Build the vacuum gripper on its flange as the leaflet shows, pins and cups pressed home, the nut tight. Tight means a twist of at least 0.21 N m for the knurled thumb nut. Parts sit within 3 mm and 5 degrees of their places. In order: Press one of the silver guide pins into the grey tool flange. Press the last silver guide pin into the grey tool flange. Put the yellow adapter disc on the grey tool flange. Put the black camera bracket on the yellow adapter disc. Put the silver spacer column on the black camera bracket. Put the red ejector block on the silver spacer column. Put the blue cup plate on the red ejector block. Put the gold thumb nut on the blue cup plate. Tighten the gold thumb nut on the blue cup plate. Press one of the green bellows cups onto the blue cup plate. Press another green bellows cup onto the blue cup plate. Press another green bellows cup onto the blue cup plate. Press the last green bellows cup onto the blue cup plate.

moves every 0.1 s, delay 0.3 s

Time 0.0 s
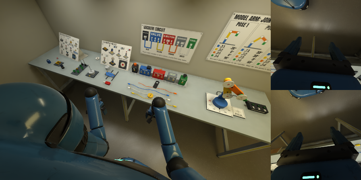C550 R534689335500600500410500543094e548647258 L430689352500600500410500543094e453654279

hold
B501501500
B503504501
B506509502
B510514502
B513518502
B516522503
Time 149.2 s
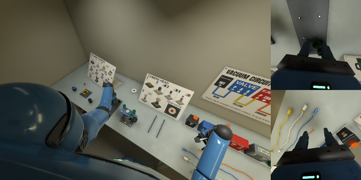C550 R607691294500600500467500594054e562654231 L444724395500600500429500571039e452637320

hold
hold
L500500500500500500461
hold
hold
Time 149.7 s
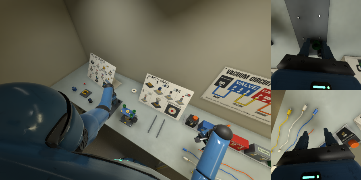C550 R607691294500600500467500594054e562654231 L444725395500600500429500570039e452637321

hold
hold
hold
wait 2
L500496500
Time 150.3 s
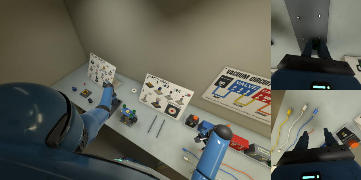C550 R607691294500600500467500594054e562654231 L444725395500600500429500571026e452637321

L500489499
L504481494500501500500
L510472485
L516466476499502500500
L520463470499503500500
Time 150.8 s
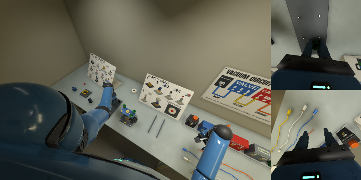C550 R607691294500600500467500594054e562654231 L444723395500600500429500570026e452638319

L523462466499503499500
L524461465499503499500
L524464465499503500500
L526469462499503500500
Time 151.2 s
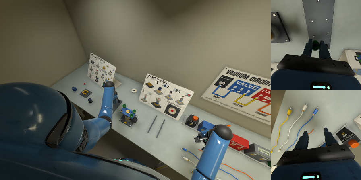C550 R607691294500600500467500594054e562654231 L450708386500600500431500573026e455646306

L527476461
L526485463499502500500
L521492469499502500500
L514497479
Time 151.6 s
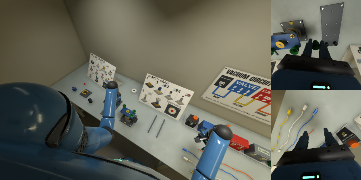C550 R607691294500600500467500594054e562654231 L461693370500600500435500576026e458651292

L507500489500501499500
L503503496
L501504500
L500503500
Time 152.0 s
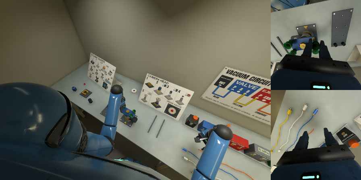C550 R607691294500600500467500594054e562654232 L470688357499600500436500577026e459654282

L500501500
hold
L500500500
hold
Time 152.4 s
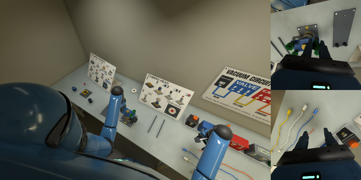C550 R607691294500600500467500594054e562654231 L471689356500600500437500577026e459654280

hold
hold
L499503500500500501500
L499506500500500502500
L499506500
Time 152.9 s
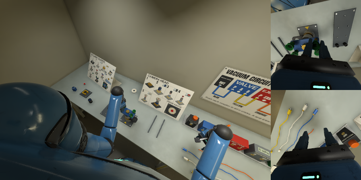C550 R607691294500600500467500594054e562654231 L471690356500600500437500577026e459654280

L499505500
L500506499
L500507499
L500508499
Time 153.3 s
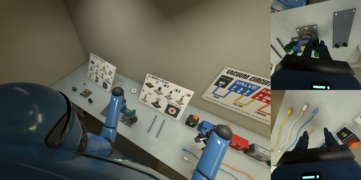C550 R607691294500600500467500594054e562654231 L471692356498600500437499577026e459654280

L500508499
L500509499
hold
L500505499
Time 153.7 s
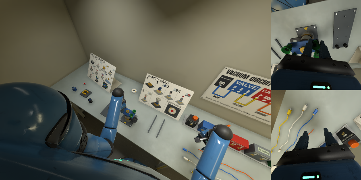C550 R607691294500600500467500594054e562654231 L471694356498600501437498577026e459654279

L500500499
hold
hold
hold
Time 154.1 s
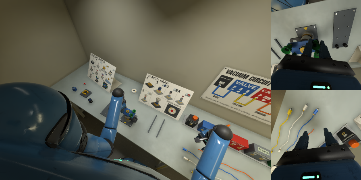C550 R607691294500600500467500594054e562654232 L470694357498600501437498577026e459654280

L500499499499500499514
L500499499499500499512
hold
hold
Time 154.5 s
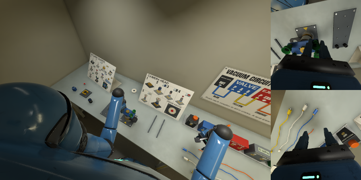C550 R607691294500600500467500594054e562654231 L470693356498600501437498577026e459654279

L500499500
L500493500
L500485500
L500473502506500499500
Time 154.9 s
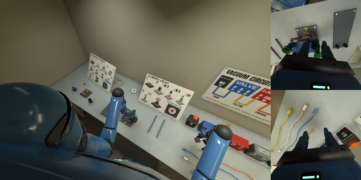C550 R607691294500600500467500594054e562654231 L471693356498600500437499577039e459654279

L497464505511498498500
L482466509511491498500
L466475513508484499500
L455493516502480499500
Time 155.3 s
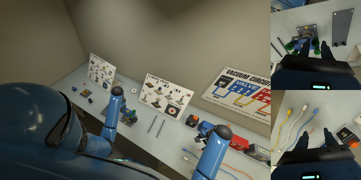C550 R607691294500600500467500594054e562654231 L471687356499600504437496577038e459654279

L452511516495477499500
L457520514492478499500
L465521511491482499500
L476516507492487500500
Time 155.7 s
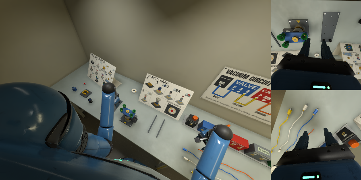C550 R607691294500600500467500594054e562654232 L455677363499599514419491558038e456653284

L486510503495492500500
L494504500498496500500
hold
hold
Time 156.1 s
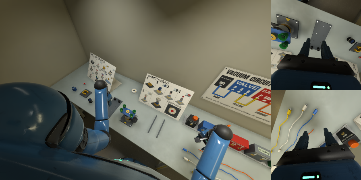C550 R607691294500600500467500594054e563654231 L442685366499600502408498539038e454652290

hold
hold
hold
hold
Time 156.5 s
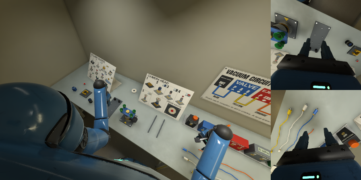C550 R607691294500600500467500594054e562654231 L440686366499600500406499535038e453652291

hold
hold
L500500500
hold
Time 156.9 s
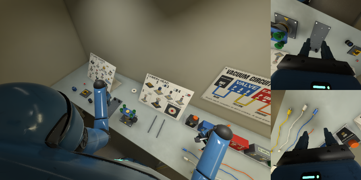C550 R607691294500600500467500594054e562654231 L440686366499600500406499535038e453652291

hold
hold
hold
hold
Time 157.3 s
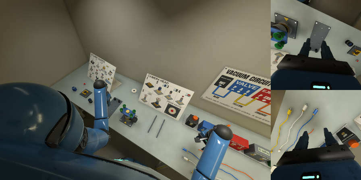C550 R607691294500600500467500594054e562654231 L440686366499600500406499535038e453652291

hold
hold
hold
hold
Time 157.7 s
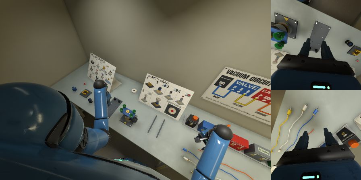C550 R607691294500600500467500594054e562654231 L440686366499600500406499535038e453652291

done
